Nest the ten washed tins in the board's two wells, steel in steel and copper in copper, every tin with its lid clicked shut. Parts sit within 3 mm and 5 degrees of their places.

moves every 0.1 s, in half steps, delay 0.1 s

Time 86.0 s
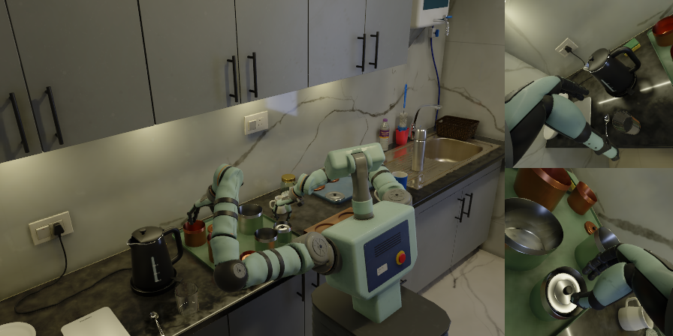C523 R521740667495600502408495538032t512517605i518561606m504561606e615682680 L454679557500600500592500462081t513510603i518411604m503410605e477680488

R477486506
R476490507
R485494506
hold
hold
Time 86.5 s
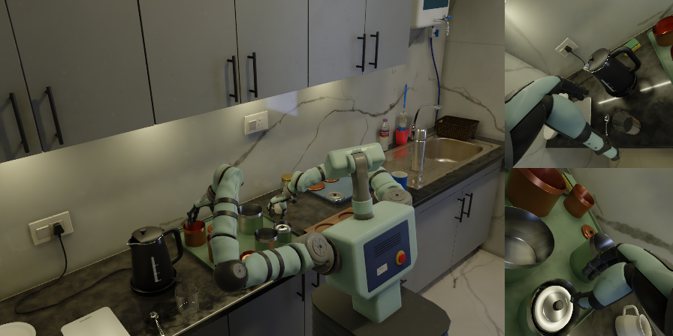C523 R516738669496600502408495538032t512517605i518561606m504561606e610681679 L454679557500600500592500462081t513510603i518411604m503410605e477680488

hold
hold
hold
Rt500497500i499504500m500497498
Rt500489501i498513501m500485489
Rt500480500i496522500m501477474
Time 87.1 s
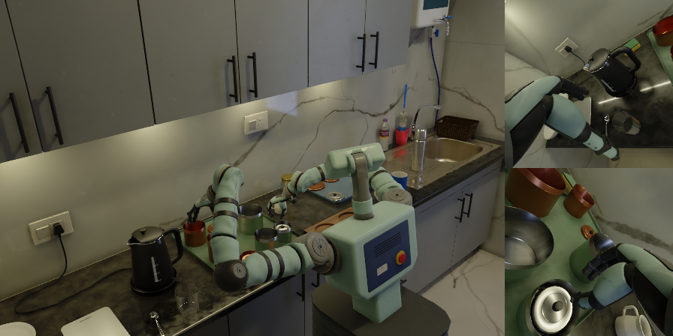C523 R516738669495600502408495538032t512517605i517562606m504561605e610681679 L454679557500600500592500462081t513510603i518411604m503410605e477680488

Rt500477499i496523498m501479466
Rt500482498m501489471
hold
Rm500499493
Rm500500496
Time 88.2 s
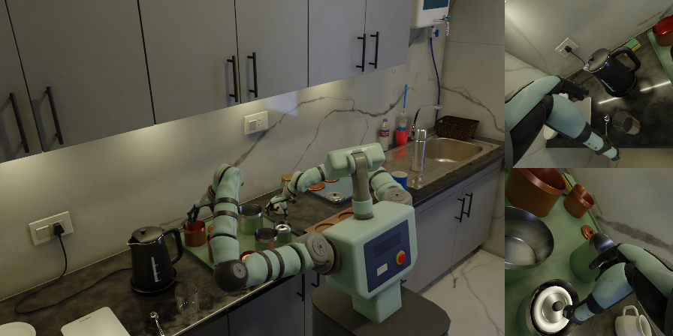C523 R516738669495600502408495538041t513501602i513573599m505537563e610681679 L454679557500600500592500462081t513510603i518411604m503410605e477680488

Rt500511491i501490495
Rt501511496i501491499
Rt501509498i501495499
Rt500504499i500497500
hold
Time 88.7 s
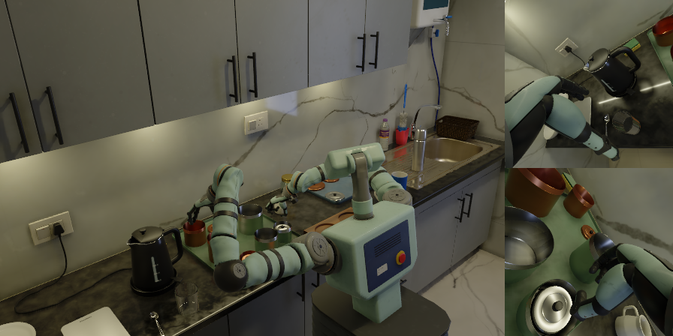C523 R516738669495600502408495538019t514517591i514561591m505537563e610681679 L454679557500600500592500462081t513510603i518411604m503410605e477680488

hold
Rt500501500
Rt500499500i500498499
Ri500499500
Rt501500500i500499500
Rt501502500i500501500
hold
Rt500501500
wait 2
B503506500
B509517500
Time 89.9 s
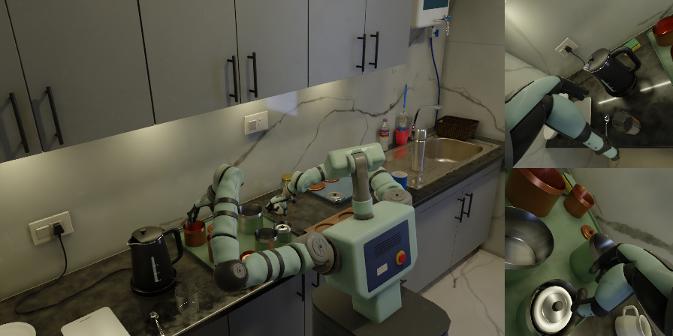C523 R516738669495600502408495538017t514519590i514560591m505537563e610681679 L454679557500600500592500462081t513510603i518411604m503410605e477680488

R496498498 B515529500
B521540500
B524547501
B525548501
B524544500
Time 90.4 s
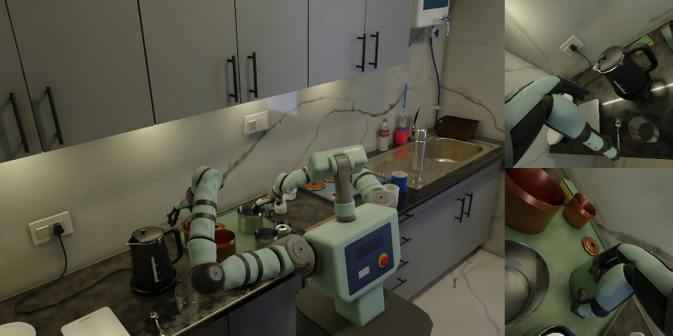C523 R496738665496600502408495538017t514519590i514560591m505537563e590682675 L435679554500600500592500462081t513510603i518411604m503410605e458680485

B520538500
B514527500
B507513500
hold
hold
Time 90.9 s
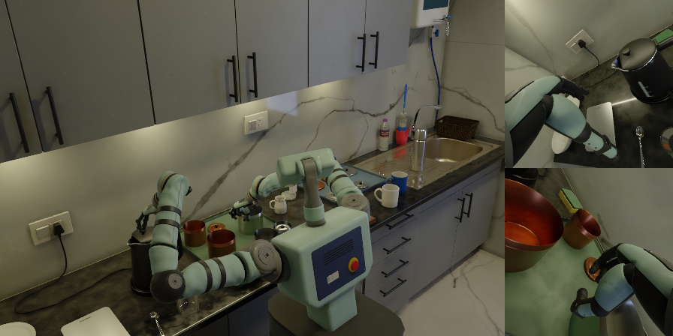C523 R476738661496600502408496538017t514519590i514560591m505537563e572681672 L414680550500600500592500462081t513510603i518411604m503410605e438679482

hold
hold
hold
hold
hold
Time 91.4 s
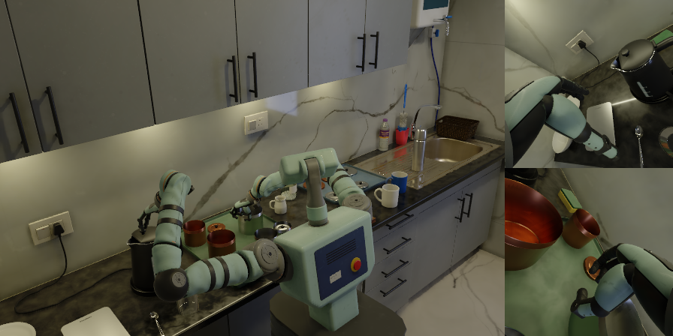C523 R477738662496600502408495538017t514519590i514560591m505537563e571681672 L415679550500600500592500462081t513510603i518411604m503410605e438680481

hold
hold
R492500510
R479502522500502500500
R463506538500508500500
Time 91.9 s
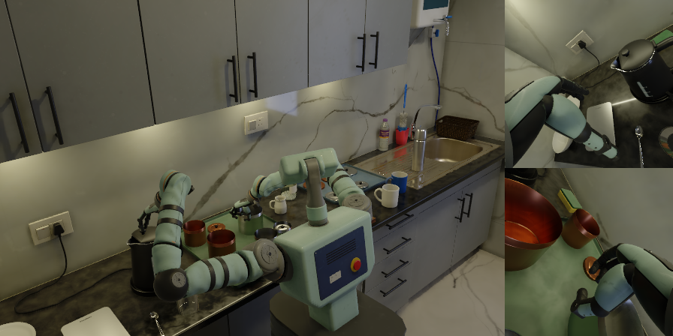C523 R476738663495600502408495538017t514519590i514560591m505537563e571682672 L416679550500600500592500462081t513510603i518411604m503410605e438680481

R451510552500514500500
R443512562501518502500
R439514567501520502500
R436516569501520502500
R437520566502520503500
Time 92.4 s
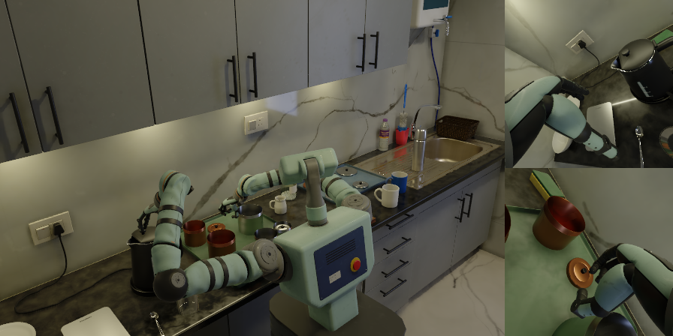C523 R462741677497600501413496550017t514519590i514560591m505537563e557687669 L415679550500600500592500462081t513510603i518411604m503410605e438680481

R444530559504520502500
R454538549504518502500
R473538531502514503500
R490530514502510503500
R499516506
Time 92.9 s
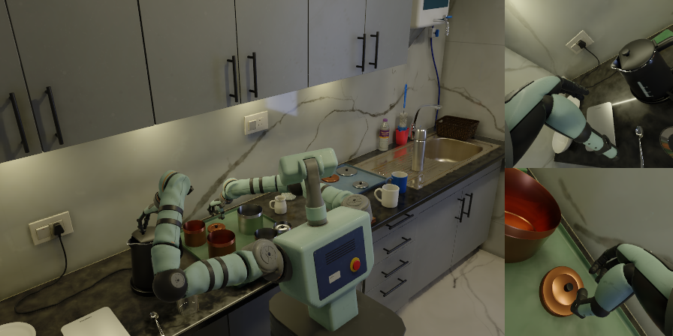C523 R447751692497600502423496563017t514519590i514560591m505537563e539698659 L415679550500600500592500462081t513510603i518411604m503410605e438680481

hold
hold
hold
R503508498t500503500i500498500
R503520498t500505500i500495500
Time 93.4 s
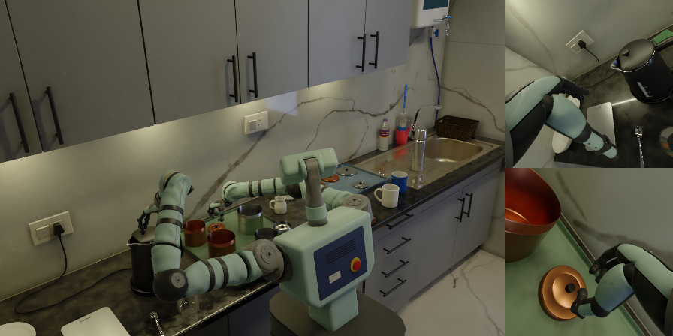C523 R447753692496600503424495565017t514519590i514560591m505537563e538700658 L416679550500600500592500462081t513510603i518411604m503410605e438680481

R503528498
R503530498i500495500
R504524499i500495500
R504516499t500501500
R505508497t501502500i501495500
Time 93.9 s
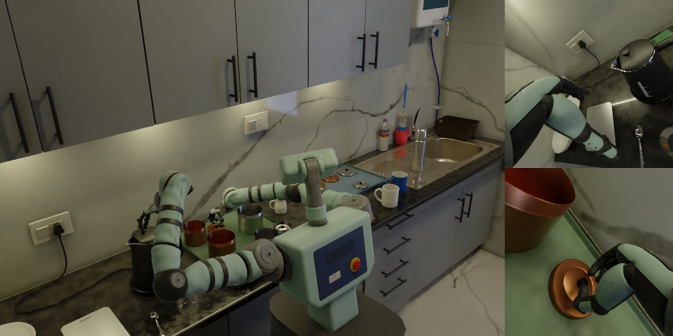C523 R446761692496600503424495565009t514524590i515554591m505536562e537704657 L415679550500600500592500462081t513510603i518411604m503410605e438680481

R505502497t501503500i501495500
Rt500503500i500495500
R504498499t500503500i500495500
Rt500502499i500497498
Rt501509495i502491494m500500498
Rt502516491i504485489m500500497
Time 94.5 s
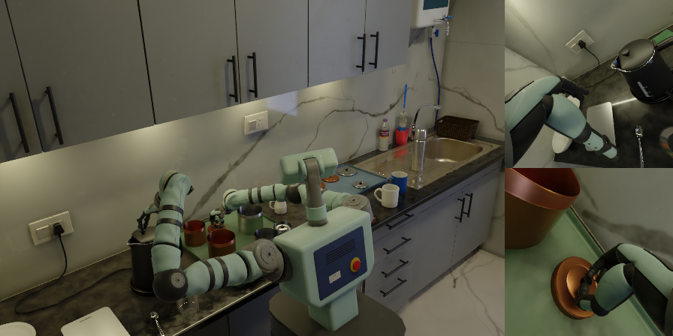C523 R447763692496600503424495565003t515527590i515549591m505536562e537705657 L415679550500600500592500462081t513510603i518411604m503410605e438680481

Rt502517490i504484489
R503494498t502519490i504483489m500500497
R503480498e496486498
R503460498500496500500m500500497
R507434493500488500500i504482488
R512414482500482500500
